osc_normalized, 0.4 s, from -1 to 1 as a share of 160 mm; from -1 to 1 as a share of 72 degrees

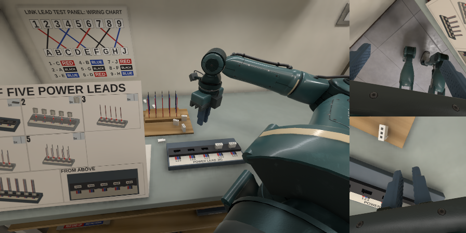R 345 -428 81, 6 0 -100, 0 -100 0, 16. L 460 233 269, 0 0 -100, 0 -100 0, 110. Base. Head -43 35. Camera 94 -60 403, 60 -55 -58, -68 -73 0

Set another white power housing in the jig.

[0.425, -0.109, 0.005, 0.010, -0.042, 0.369, 0.71, 0.000, 0.000, 0.000, 0.000, 0.000, 0.000, -1.00, 0.000, 0.000, 0.000, 0.000, 0.000]
